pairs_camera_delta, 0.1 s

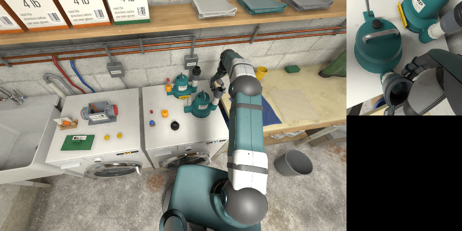R 307 -165 915, 39 81 43, -51 -20 83, 68, tips 15 5 124, 21 88 125, 4 88 126. Base. Head 15 58. Camera 879, 0 -53 -85

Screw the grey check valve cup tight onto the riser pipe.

position x=+2 y=-1 z=+1 rotation rx=+0.0 ry=+12.2 rz=+19.5 grip=-12 thumb thumb_x=+1 thumb_y=+12 thumb_z=+0 index index_x=-1 index_y=-6 index_z=+0 middle middle_x=+0 middle_y=-1 middle_z=-1 | base forward=+0 left=+0 turn_left=+0.0 | head pan=-0.1 tilt=-0.1
